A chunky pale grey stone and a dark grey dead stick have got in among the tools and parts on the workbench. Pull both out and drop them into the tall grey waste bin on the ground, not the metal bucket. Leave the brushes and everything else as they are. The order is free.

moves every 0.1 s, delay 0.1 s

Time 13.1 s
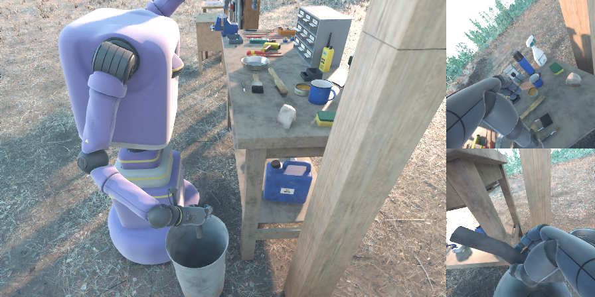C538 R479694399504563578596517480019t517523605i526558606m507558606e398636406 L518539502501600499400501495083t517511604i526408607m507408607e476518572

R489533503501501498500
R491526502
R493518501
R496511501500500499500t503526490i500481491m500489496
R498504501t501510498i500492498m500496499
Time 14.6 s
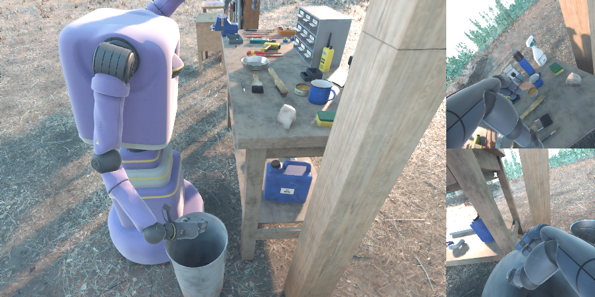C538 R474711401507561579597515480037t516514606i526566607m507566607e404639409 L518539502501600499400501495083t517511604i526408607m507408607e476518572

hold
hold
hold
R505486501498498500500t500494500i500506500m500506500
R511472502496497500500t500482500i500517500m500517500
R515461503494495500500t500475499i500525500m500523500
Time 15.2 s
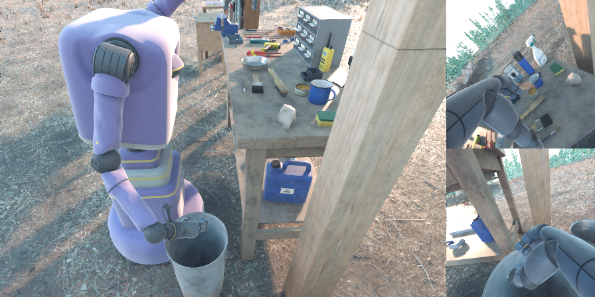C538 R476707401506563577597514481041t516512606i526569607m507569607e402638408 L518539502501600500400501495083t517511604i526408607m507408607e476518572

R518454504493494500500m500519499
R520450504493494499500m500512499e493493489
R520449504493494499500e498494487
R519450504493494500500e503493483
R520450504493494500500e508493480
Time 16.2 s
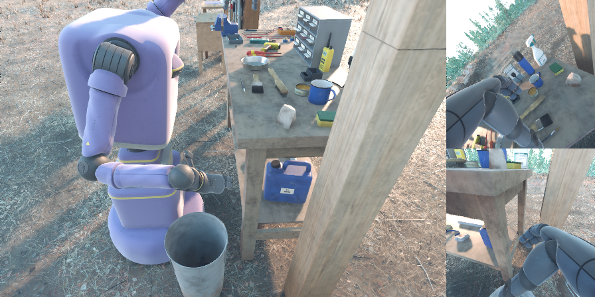C538 R497656403490582556599511500083t516489604i526592607m507592607e407629388 L518539502501600500400501495083t517511604i526408607m507408607e476518572

R519450504493494500500
R520451505493494499500
R521452506493494499500
R522453509493493500500
R524454511493493500500
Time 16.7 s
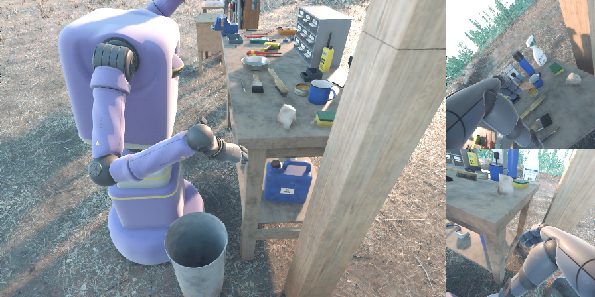C538 R509630405485589543599512510083t516489604i526592607m507592607e427618375 L518539502501600500400501495083t517511604i526408607m507408607e476518572

R525458513493494500500
R526462516493495500500
R527466518493496499500
R528469520494496499500
R529472524494501498500e546482513
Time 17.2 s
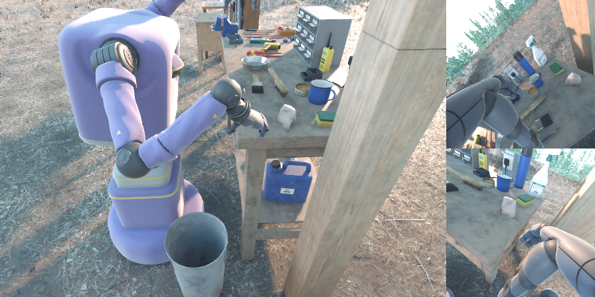C538 R522611412481594530597514518083t516489604i526592607m507592607e448606371 L518539502501600500400501495083t517511604i526408607m507408607e476518572

R532475529492508497500e545485518
R534479533491513496500
R534484535491515495500
R534490537491515495500
R533494538491514496500
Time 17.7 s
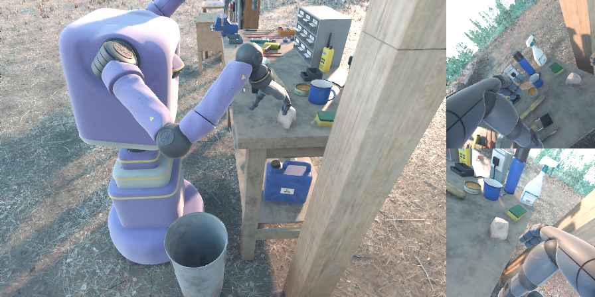C538 R542599429490598516599510498083t516489604i526592607m507592607e476597387 L518539502501600500400501495083t517511604i526408607m507408607e476518572

R532498538491514496500
R529502536492513496500
R524503531493511496500
R518503523494508497500
R510502515496505498500
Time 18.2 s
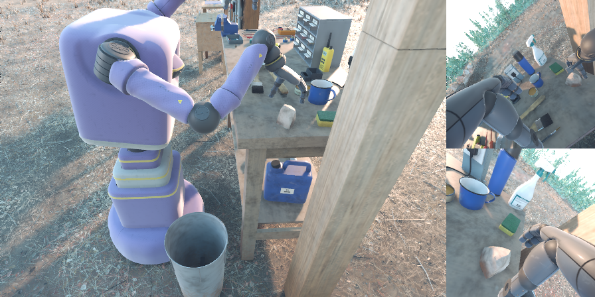C538 R559600447499600502596502473083t516489604i526592607m507592607e490593407 L518539502501600499400501495083t517511604i526408607m507408607e476518572

R503500506
R500499501
hold
hold
R499509501
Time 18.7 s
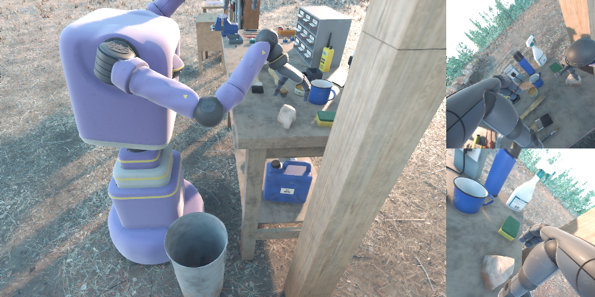C538 R561601450500600499596500470083t516489604i526592607m507592607e491593409 L518539502501600499400501495083t517511604i526408607m507408607e476518572

R499521502
R498529502501501500500
R498532502
R499528501
R499522501t500510502i500494500m500494500
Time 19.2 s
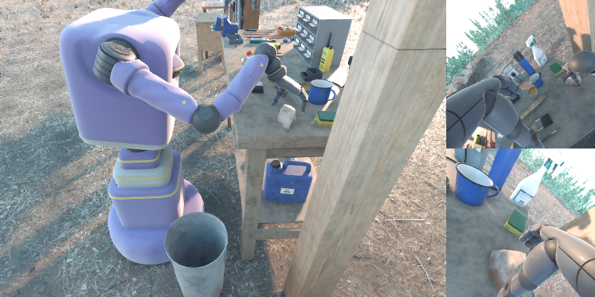C538 R561613451500600500595500470083t516489604i526592607m507592607e488600408 L518539502501600499400501495083t517511604i526408607m507408607e476518572

R499516501i500488500m500488500
R499511501i500488500m500488500
Rt500505500i500496500m500496500
R498500501t500503500i500497500m500497500
Rt500503500i500495500m500495500
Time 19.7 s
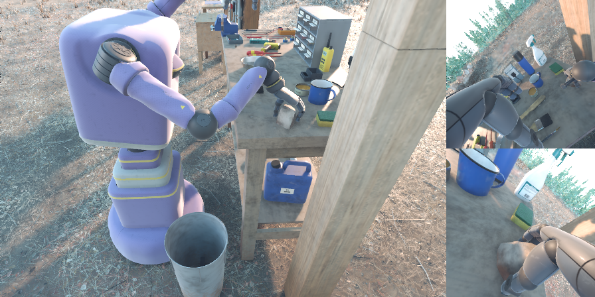C538 R561621451500600500595500470066t517500606i526581607m507581607e486604408 L518539502501600499400501495083t517511604i526408607m507408607e476518572

Rt500504500i500495500m500495500
Ri500495500m500495500
Rt500503500i500495500m500501500
R499498500t500503500i500495500
Rt500503500
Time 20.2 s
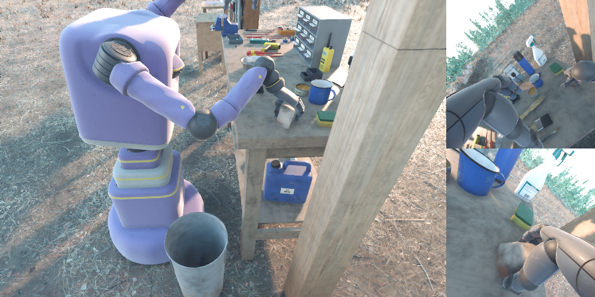C538 R561621451500600500595500470056t517505606i526577607m507577607e486604408 L518539502501600499400501495083t517511604i526408607m507408607e476518572

Rt500504500
Rt500499500
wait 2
Rt500507500m500498500
Rt501521498i500486498m500493499
Rt502533494i500477495m500488498
Rt502534493i500475494m500487498
R499497501t502535491i500473493m500484497
R498491501
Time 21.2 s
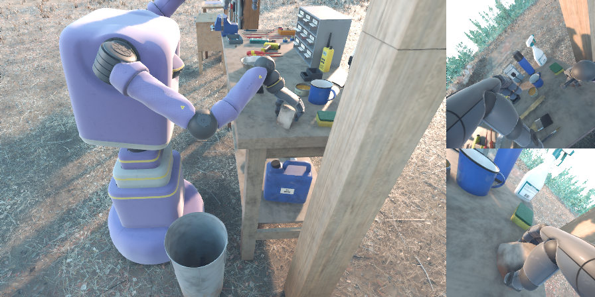C538 R561621451500600500595500470051t517508606i526575607m507575607e486604408 L518539502501600499400501495083t517511604i526408607m507408607e476518572

R498482501
R499468500e508483501
R499458500
R499458500
R499465501
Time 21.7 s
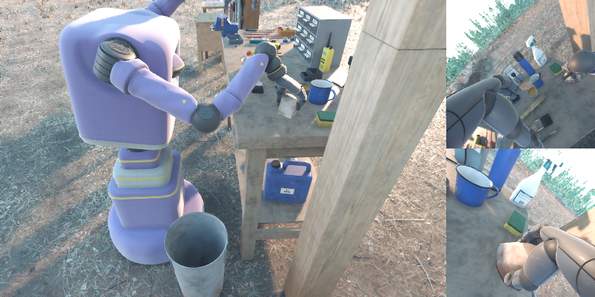C538 R561606451500600500595500470050t517508606i526574606m507574606e490596409 L518539502501600499400501495083t517511604i526408607m507408607e476518572

R499478501
hold
R499497500
hold
R497497499500499500500
R487497494501496500500
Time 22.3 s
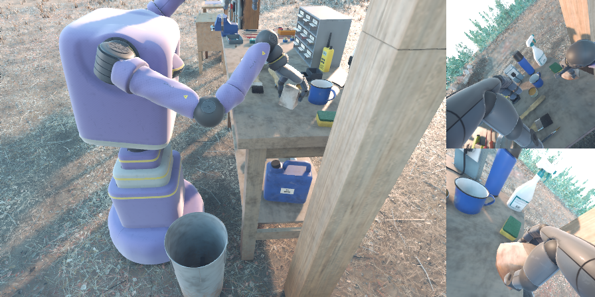C538 R561601451500600500595500470050t517508606i526574606m507574606e491594409 L518539502501600499400500495083t517511604i526408607m507408607e476518572

R474497488503491501500
R462498482504487502500
R455498478505484503500
R452498477505483504500e469509459
R451498477505483504500
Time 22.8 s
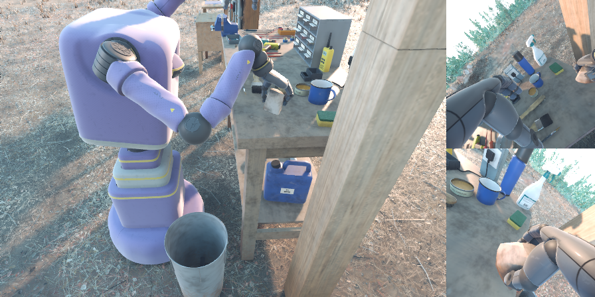C538 R541602440495600508600506495050t517508606i526574606m507574606e478600391 L518539502501600499400501495083t517511604i526408607m507408607e476518572

R452499477506483504500
R452501477506482504500
R453505476505482504500t500535492m500485498
R454508476505483503500
R459510479505485503500e448490469
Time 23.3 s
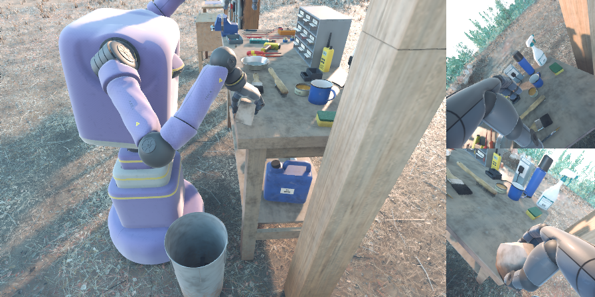C538 R515605427485598514595511528051t517508606i526574606m507574606e453600371 L518539502501600499400500495083t517511604i526408607m507408607e476518572

R464511483505486503500e454491477
R467514484504486503500e461510492
R467520483504486503500e466529506
R467524481503487503500e464530509
R468531482499492502500
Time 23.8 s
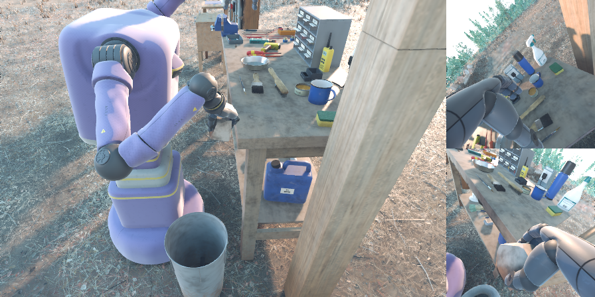C538 R496616417476595517584512553051t516508606i526574606m507574606e430607368 L518540502500600499400500495083t517511604i526408607m507408607e476518572

R471536483496497501500
R474541485494499500500e460512509 L498499502
R478544487493499500500e463508509
R483545489494498500500
R487547490494498500500
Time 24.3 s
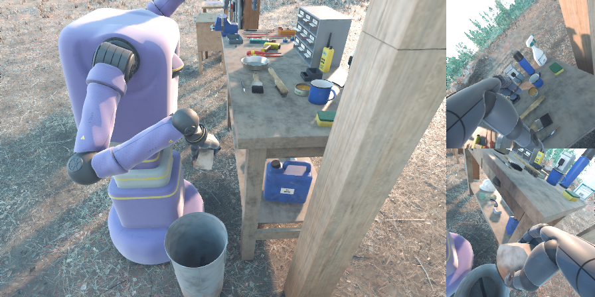C538 R484638409475596508582517555051t516508606i526574606m507574606e412614372 L518539502501600499400501495083t517511604i526408607m507408607e476518572

R490549492494499500500
R493549494494499500500
R495549494494499500500
R495549494494499500500
R495550495494498499500
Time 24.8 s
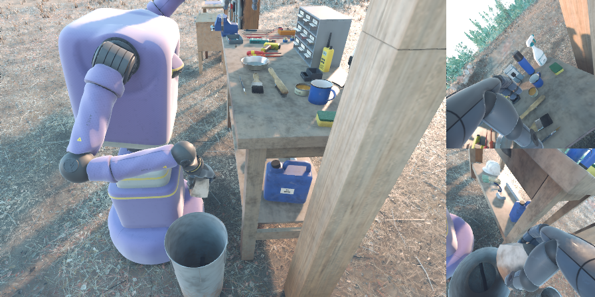C538 R480669404474596496580524555051t516508606i526574606m507574606e401619380 L518539502501600499400501495083t517511604i526408607m507408607e476518572

R496549495493498499500
R496549494494499500500t502536491i500475494e503515515
R497549494494499500500
R496549495494499499500
R496548495494499499500
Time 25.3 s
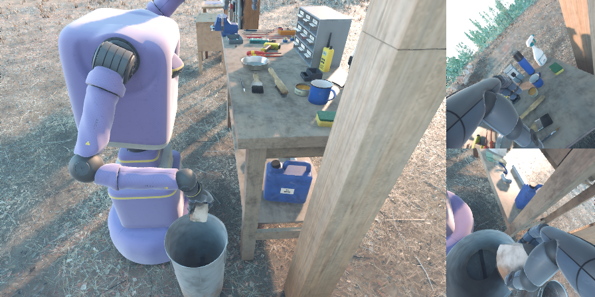C538 R478696401474596485579530554051t516508606i526574606m507574607e402625386 L518539502501600499400501495083t517511604i526408607m507408607e476518572

R496546495494499500500
R497540495495499500500
R497531497496499499500
R498521498497499499500
R499509499
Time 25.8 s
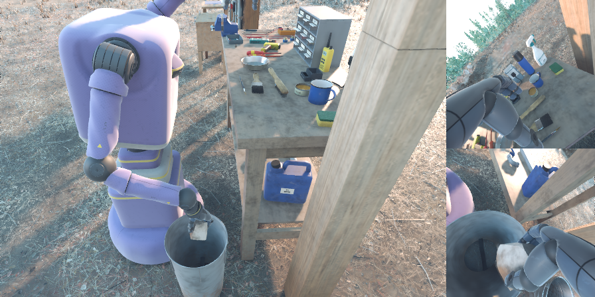C538 R476720398475594476578534553051t516508606i526574607m507574607e408633394 L518539502501600499400501495083t517511604i526408607m507408607e476518572

R500500500
hold
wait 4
R500496501
hold
R500497500
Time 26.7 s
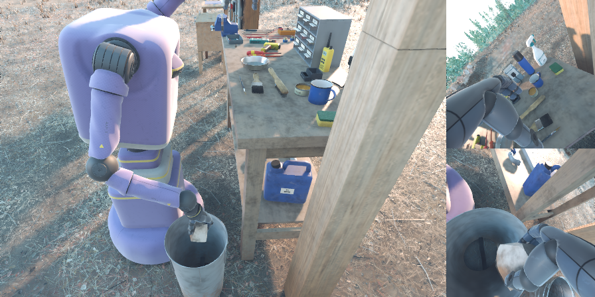C538 R477721398475594476578534553051t516508606i526574607m507574607e408633394 L518539502501600500400501495083t517511604i526408607m507408607e476518572

hold
hold
R500499501 L499500501
R500503501e502505499 L499505501e508513499
R499508501e502508495 L500511501e513523498
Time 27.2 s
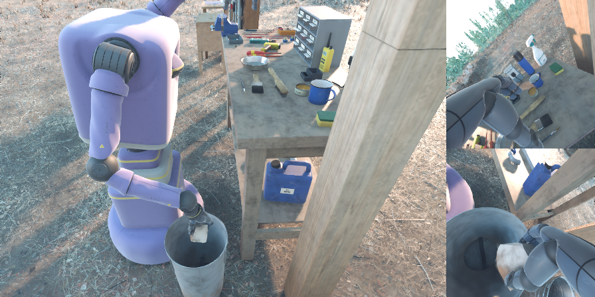C538 R477721398475594476578534553051t516508606i526574607m507574607e408633394 L518540502501600499400501495083t517511604i526408607m507408607e476518572

R499513501e503512493 L501516501e514528498
R499516500t503536491e504515494 L500518501e514530498
R499521501500500501500e505517495 L499523502e515532499
R499523501e507518495 L499525502500500500500e515533500
R499522500e506518496 L499523502e514531499
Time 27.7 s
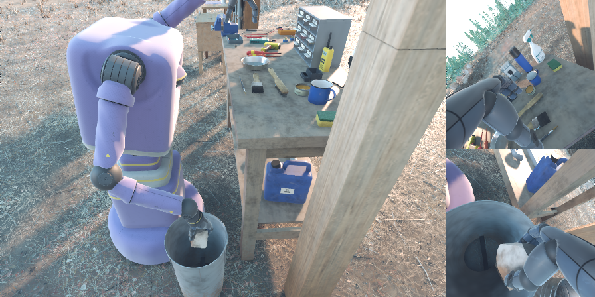C538 R476734398474593476577535553050t517508606i526574607m507574607e411642391 L519553502500600499400500495083t517511604i526408607m507408607e486537572

R500518500e504517496 L499520501e513528498
R500517501e504517496 L499519501500500501500e512526498
R499518501e504517496 L499520501e512526498
R499517501e503516496 L498518501e511525498
R500517501e504516496 L499518501e511525498
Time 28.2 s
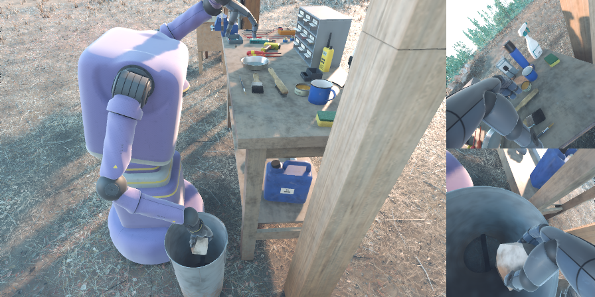C538 R476746398474593476577535553050t517508606i526574607m507574607e413651389 L519565502499600499400499495083t517511604i526408607m507408607e492552571

R500516500e504516496 L499518501e511525498
R499517500e504516496 L499519501e511525498
R499518500e504516496 L498519501e511523499
R500518501e505517497 L498519501e509521500
R500517501e505516497 L498519502e508519501
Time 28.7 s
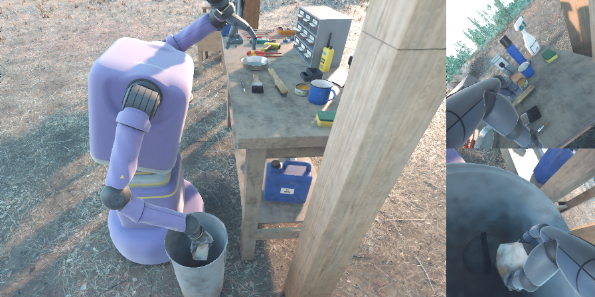C538 R476756398474594476577535553050t517508606i526574607m507574607e414658387 L519575502499600499400499495083t517511604i526408607m507408607e497562570

R500517501e505515497 L498518502e507517502
R500516500e505515496 L498517501e506516502
R500516500e505515496 L499518501e507516501
R500516501e505515496 L499518501e507516501
R500516501e506515496 L497517501e507516501
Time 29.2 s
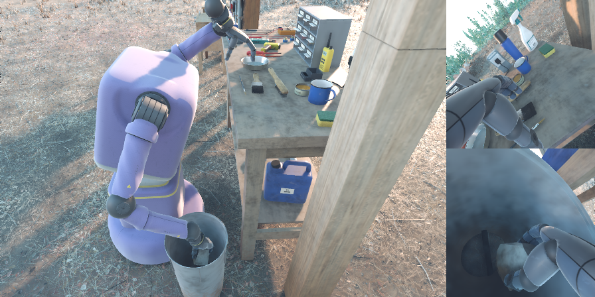C538 R476767398474593476577535553050t517508606i526574607m507574607e416667385 L519586502499600499400499495083t517511604i526408607m507408607e501571571

R500516500e506514495 L497517501500500499500e507516501
R501514500e506513494 L497515501e506515500
R501509501500500499500e505510493 L497510501e505513499
R501504501e504505494 L496505501
Re504501496 L496500501
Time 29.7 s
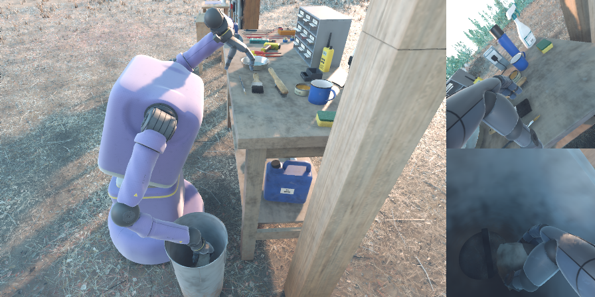C538 R476775398475594476577535553050t517508606i526574607m507574607e419674382 L519594502500600500400500495083t517511604i526408607m507408607e503579571

hold
hold
hold
hold
R499510500
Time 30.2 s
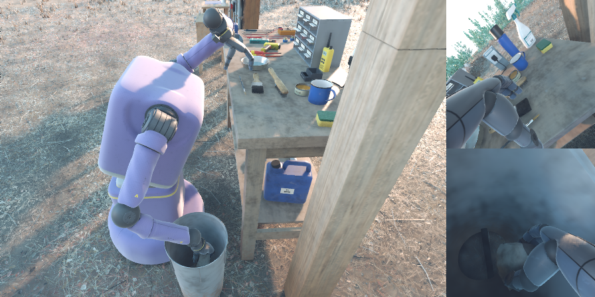C538 R477776398475594476578534553050t517508606i526574607m507574607e420674381 L518594502500600500400500495083t517511604i526408607m507408607e504579571

R498525500499501500500
R498537500
R499543500
R499543500
R499539500
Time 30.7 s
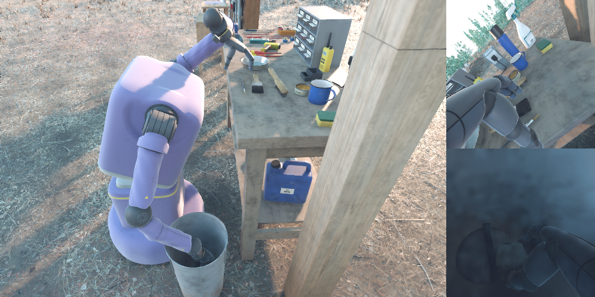C538 R476794398474594476578535552050t517508606i526574607m507574607e427683388 L518594502500600499400500495083t517511604i526408607m507408607e504579571

R500530499
R500523498e527514518
R500517498499500500500e519514521
R499513499t500529495i500479496m500488499e513512520
R499506500t500511499i500492499m500496499e508507512
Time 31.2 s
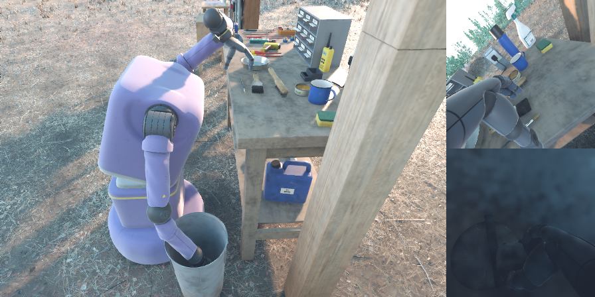C538 R476810397475594475578535552051t517508606i526574607m507574607e442692398 L518594502500600500400500495083t517511604i526408607m507408607e504579571

Rt500499500i500501500m500501500e504502505
Rt500497500i500503500m500503500 L498498501500500499500
Rt500494500i500505500m500505500 L499499501
R499499500t500487499i500510500m500511500
Rt500491500i500506500m500506500
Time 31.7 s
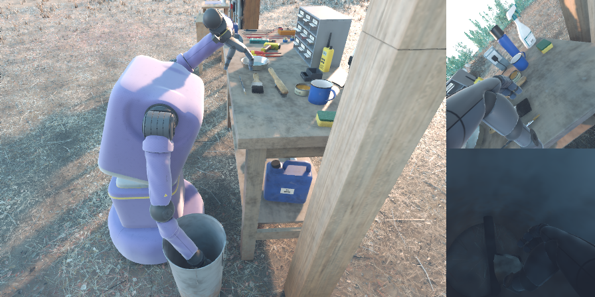C538 R476811397475594475578535552058t517504606i526578607m507578607e444693401 L518594502501600500400501495083t517511604i526408607m507408607e504579571

Rt500495500
hold
Rt500501500
hold
Rt500501500
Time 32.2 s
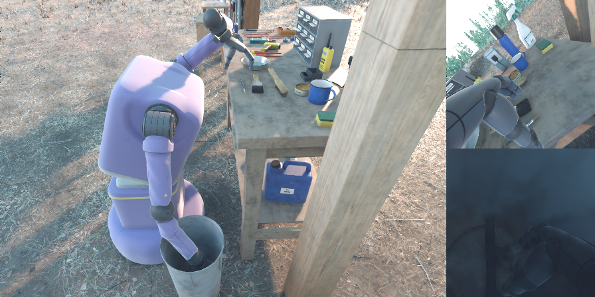C538 R476811397475594475578535552070t517497606i526583607m507583607e444693401 L518594502501600500400501495083t517511604i526408607m507408607e504579571

hold
hold
hold
hold
hold
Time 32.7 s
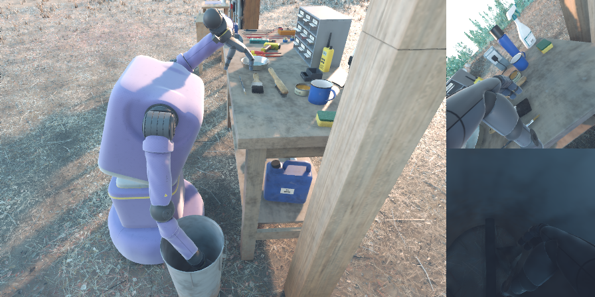C538 R476811397475594475578535552069t517498606i526583607m507583607e444693401 L518594502501600500400501495083t517511604i526408607m507408607e504579571

hold
R500490500t500496500i500504500m500504500
R499482500t500491499i500509500m500509500e485488478
R498478500
R497471500501501500500
R497461499
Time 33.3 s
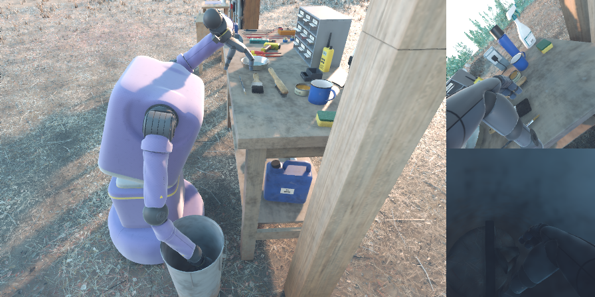C538 R475805397475593475578535552083t517490605i526590607m507590607e438689394 L518594502501600500400501495083t517511604i526408607m507408607e504579571

R497455498
R498451498500500499500
R497448498
R496448498
R497448498
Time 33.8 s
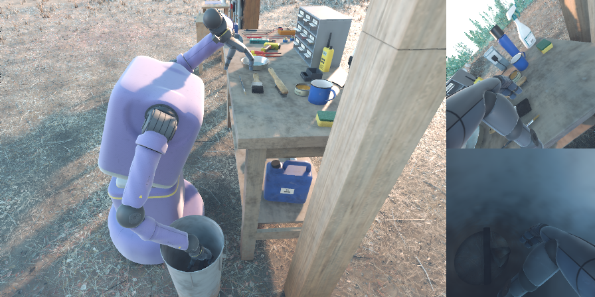C538 R474781396475594475578535552083t517489604i526592607m507592607e421675382 L518594502501600500400501495083t517511604i526408607m507408607e504579571

R498448499e487468482
R500448500e490467483
R503448500e495467483
R506449500e499467483
R510450501501499501500e503471485
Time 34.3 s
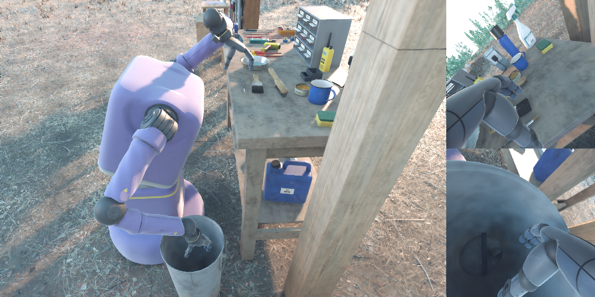C538 R474753394475594475578534552083t517489604i526592607m507592607e414656372 L518594502501600500400501495083t517511604i526408607m507408607e504579571

R512451501e503474488
R513454501500500500500e505479491
R512461501
R509470501
R505479501
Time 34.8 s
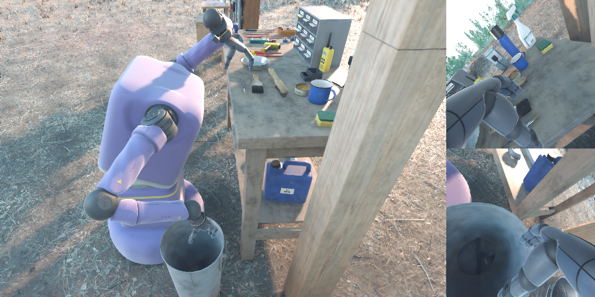C538 R480728394475594475578535552083t517489604i526592607m507592607e415643366 L518594502501600500400501495083t517511604i526408607m507408607e504579571

R502490501
hold
hold
hold
hold
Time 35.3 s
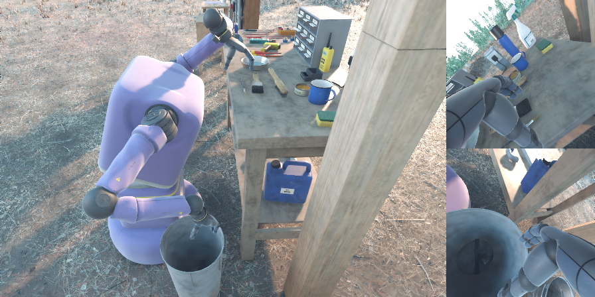C538 R482723394475594475578535552083t517489604i526592607m507592607e415641366 L518594502501600500400501495083t517511604i526408607m507408607e504579571

hold
hold
hold
hold
hold
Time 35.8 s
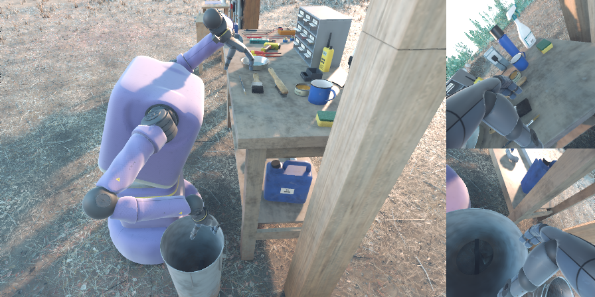C538 R482723394475594475578535552083t517489604i526592607m507592607e415641366 L518594502501600500400501495083t517511604i526408607m507408607e504579571

done
